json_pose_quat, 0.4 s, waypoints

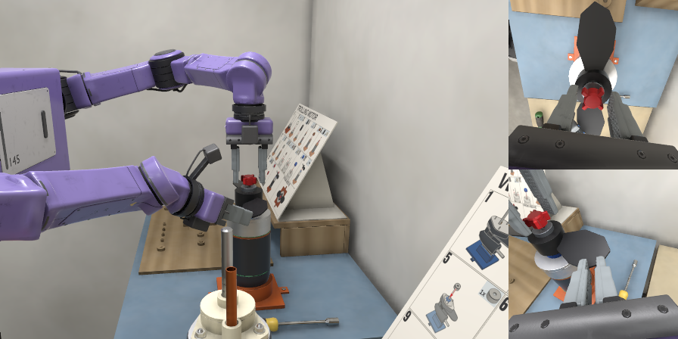R 550 -49 234, 65 60 -47, 68 -73 0, 12. L 560 61 281, 0 -1 -100, 100 8 0, 44. Base. Camera 598 -827 535, -3 97 -26, 100 3 0
{"right": {"position": [0.550, -0.049, 0.234], "rotation": [0.189, -0.796, -0.315, -0.481], "gripper": 0.012}, "left": {"position": [0.560, 0.061, 0.281], "rotation": [0.003, 0.678, 0.735, -0.003], "gripper": 0.044}, "base": [0.000, 0.000, 0.000]}

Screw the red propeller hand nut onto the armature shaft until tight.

{"right": {"position": [0.548, -0.050, 0.234]}, "left": {"position": [0.559, 0.062, 0.281], "rotation": [0.002, 0.664, 0.748, -0.004], "gripper": 0.025}}
